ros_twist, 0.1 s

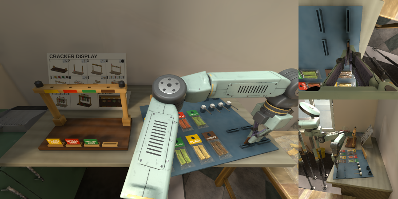R 401 -536 70, 0 -1 -100, -99 13 0, 4. Base. Head -20 36. Camera 238 -30 494, 76 -28 -59, -34 -94 0

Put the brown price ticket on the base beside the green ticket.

twist: {linear: {x: 0.034, y: 0.107, z: 0.121}, angular: {x: 0.00, y: 0.00, z: -0.09}}
gripper: {position: 0.000}
cmd_vel: {linear: {x: 0.000, y: 0.000}, angular: {z: 0.00}}
head: {pan: 0.00, tilt: 0.00}
